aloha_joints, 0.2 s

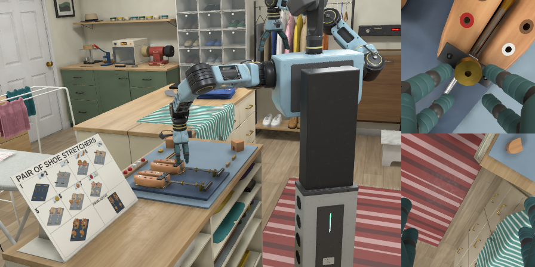R joints 134 -14 -120 35 147 -105 -45, 469 62 1375, 0 0 -100, 0 100 0, 112, tips 19 -66 131, 19 66 131, -19 66 131, -19 -66 131. L joints 74 132 -110 120 -98 57 -8, 140 554 962, 0 0 -100, 100 7 0, 31, tips 18 23 131, 19 -24 131, -19 -24 131, -19 23 131. Torso joints 828. Base. Camera -1503 590 1605, 95 -7 -31, -9 -99 -5
[1.294, 2.308, -1.921, 2.093, -1.711, 1.003, -0.134, 0.27, 0.018, 0.023, 0.131, 0.019, -0.024, 0.131, -0.019, -0.024, 0.131, -0.019, 0.023, 0.131, 2.333, -0.237, -2.098, 0.613, 2.560, -1.832, -0.792, 1.00, 0.019, -0.066, 0.131, 0.019, 0.066, 0.131, -0.019, 0.066, 0.131, -0.019, -0.066, 0.131, 0.828, 0.000, 0.000, 0.000]

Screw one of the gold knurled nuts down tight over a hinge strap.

[1.336, 2.278, -1.927, 2.064, -1.715, 1.033, 0.526, 0.27, 0.018, 0.023, 0.131, 0.019, -0.024, 0.131, -0.019, -0.024, 0.131, -0.019, 0.023, 0.131, 2.333, -0.235, -2.098, 0.617, 2.560, -1.830, -0.791, 1.00, 0.019, -0.066, 0.131, 0.019, 0.066, 0.131, -0.019, 0.066, 0.131, -0.019, -0.066, 0.131, 0.828, 0.000, 0.000, 0.000]
